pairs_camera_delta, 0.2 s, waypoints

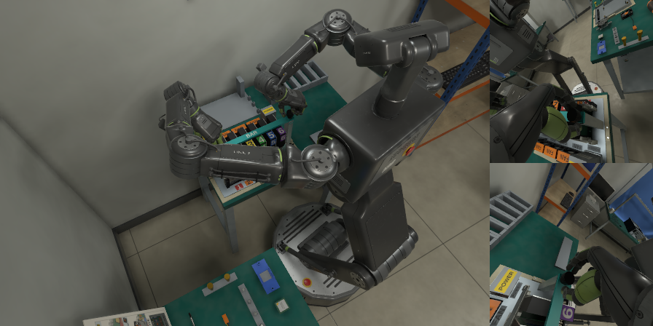R 167 -186 1249, 2 53 85, 95 -28 16, 33, tips 15 23 124, 23 70 125, 6 71 126, -10 40 65, -21 39 59. L -121 -54 1177, 3 52 85, -85 -43 29, 32, tips 15 -23 124, 23 -70 125, 6 -70 125, -10 -40 66, -21 -38 59. Base. Camera 1136, -2 -53 -85

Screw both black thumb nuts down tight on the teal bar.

R: position x=+0 y=+0 z=+0 rotation rx=-0.3 ry=-14.9 rz=-23.7 grip=-1 thumb thumb_x=+0 thumb_y=+0 thumb_z=+0 index index_x=+0 index_y=+0 index_z=+0 middle middle_x=-1 middle_y=+1 middle_z=-1 ring ring_x=+0 ring_y=+0 ring_z=+1 little little_x=+1 little_y=+0 little_z=-1 | L: position x=+1 y=+1 z=-1 rotation rx=-1.0 ry=-14.5 rz=-23.9 grip=+1 thumb thumb_x=+0 thumb_y=+0 thumb_z=+0 index index_x=+0 index_y=-1 index_z=+0 middle middle_x=+0 middle_y=+0 middle_z=+0 ring ring_x=+0 ring_y=+0 ring_z=+0 little little_x=+0 little_y=+0 little_z=+0 | base forward=+0 left=+0 turn_left=+0.0
